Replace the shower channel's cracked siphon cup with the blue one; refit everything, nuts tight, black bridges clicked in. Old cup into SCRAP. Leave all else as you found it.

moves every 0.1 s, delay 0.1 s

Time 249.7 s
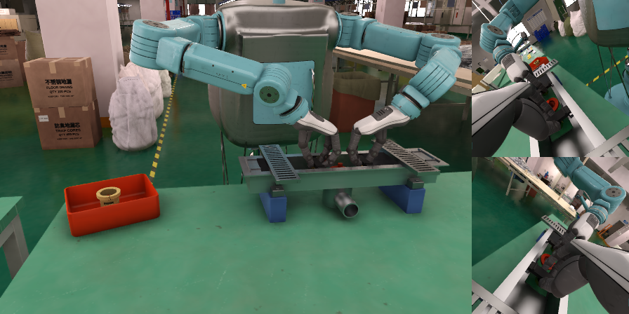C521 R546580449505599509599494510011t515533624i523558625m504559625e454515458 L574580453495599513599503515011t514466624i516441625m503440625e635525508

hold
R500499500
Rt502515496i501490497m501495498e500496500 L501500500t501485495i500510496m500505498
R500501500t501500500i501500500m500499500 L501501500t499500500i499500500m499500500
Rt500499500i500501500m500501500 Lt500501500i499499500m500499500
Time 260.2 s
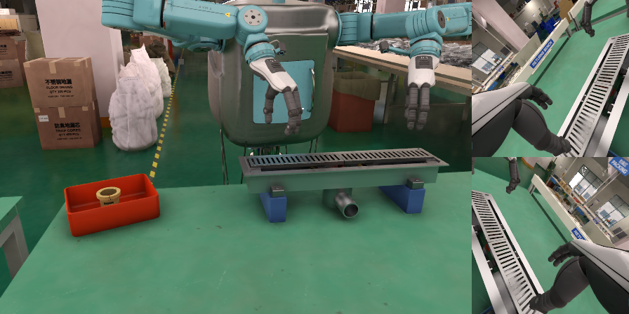C521 R523555442500600500548500412076t515501624i522592626m504592625e438496466 L598555451499600500527500596075t515498624i522408625m504408625e653505529

hold
hold
hold
hold
hold
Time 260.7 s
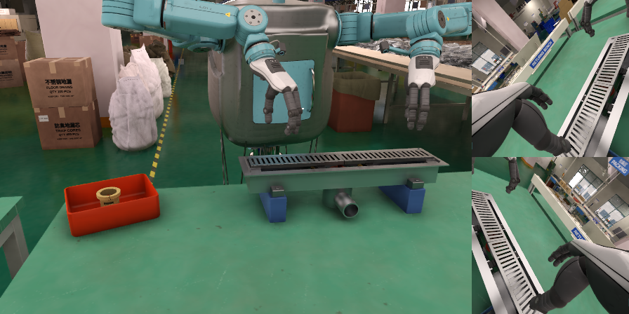C521 R523555442500600500548500412076t515501624i522592626m504592625e438496466 L598555451500600500527500596075t515498624i522408625m504408625e653505529

hold
hold
hold
hold
hold
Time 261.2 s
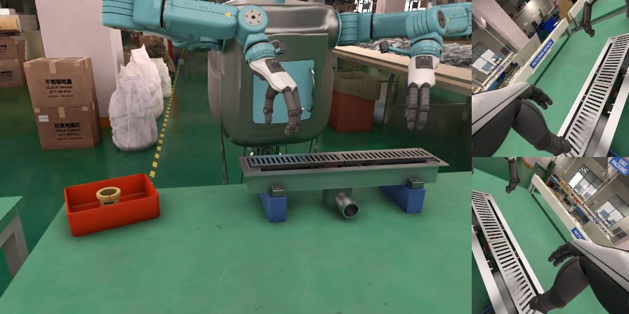C521 R523555442500600500548500412076t515501624i522592626m504592625e438496466 L598555451500600500527500596075t515498624i522408625m504408625e653505529

done
